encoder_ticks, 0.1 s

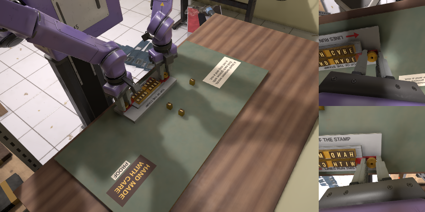R joints 133 20 36 125 -53 -49 -104, 379 -110 54, 0 0 -100, 18 -98 0, 24. L joints 135 12 33 120 -44 -44 61, 397 96 54, 0 0 -100, 30 95 0, 25. Torso joints 713. Camera 871 -423 687, -46 46 -76, 76 64 -8
3564,2272,2457,3465,1446,1490,869,24,3588,2183,2429,3413,1546,1543,2746,25,713

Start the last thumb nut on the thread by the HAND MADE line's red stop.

3621,2179,2401,3463,1536,1584,1197,13,3519,2267,2491,3412,1450,1452,2404,14,712
